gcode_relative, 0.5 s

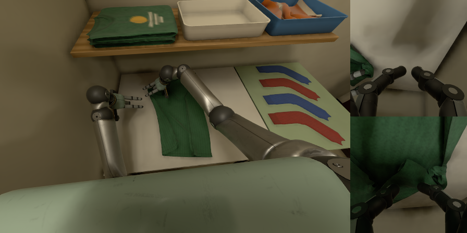R 712 30 804, 42 24 -88, -30 95 11, 26, tips 0 -23 145, 23 100 131, 0 21 146, -23 102 130. L 567 238 851, 46 -4 -89, 1 100 -4, 7, tips 0 13 145, 23 -101 130, 0 -11 146, -23 -99 132. Base. Head -6 59. Camera 122 -7 1412, 51 -6 -86, -11 -99 0

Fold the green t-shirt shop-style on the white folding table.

T1 G91 G1 X-1.5 Y1.7 Z-18.3 A0.5 B0.0 C0.0 S24.5
T2 G91 G1 X0.0 Y0.0 Z0.0 A0.0 B0.0 C0.0 S6.9
